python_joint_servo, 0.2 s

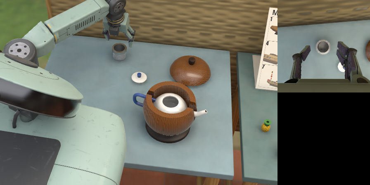R joints -38 104 88 79 90 79 -40, 900 -26 103, 35 -2 -94, -4 -100 0, 81. Torso joints 572. Base. Camera -326 -285 1147, 67 10 -73, 17 -99 3
arm.servo_j([-0.666, 1.807, 1.532, 1.372, 1.567, 1.377, -0.690])
arm.gripper.move(0.081)
torso.move(0.572)
base.move(0.000, 0.000, 0.000)

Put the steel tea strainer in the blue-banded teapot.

arm.servo_j([-0.670, 1.791, 1.546, 1.385, 1.582, 1.359, -0.697])
